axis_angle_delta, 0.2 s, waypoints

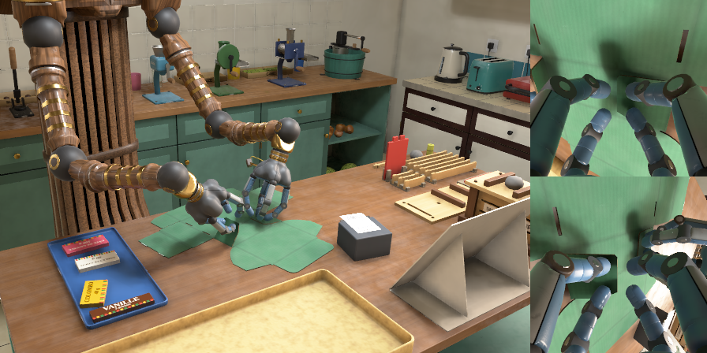R 755 -71 72, -1 73 -69, 70 49 51, 36, tips 0 -28 179, 27 0 179, 0 27 179, -30 1 180. L 757 68 35, 1 -45 -89, -71 62 -32, 34, tips 0 26 177, 27 0 179, 0 -28 178, -27 1 178. Base. Camera 1763 -1064 807, -61 69 -39, 75 67 2

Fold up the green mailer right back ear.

right position: 0.1 1.8 -1.9; rotation: -1.00 -0.04 0.00 7.8; gripper: 3.6; thumb: 0.0 0.0 0.0; index: 0.0 0.0 0.0; middle: 0.0 0.0 0.0; ring: -0.4 -0.3 0.1
left position: -0.2 -0.1 -1.2; rotation: -0.96 0.27 -0.05 0.6; gripper: 5.2; thumb: 0.0 1.7 0.6; index: 0.0 0.0 0.0; middle: 0.0 0.0 0.0; ring: -1.4 -0.1 0.5
base: 0.0 0.0 0.0
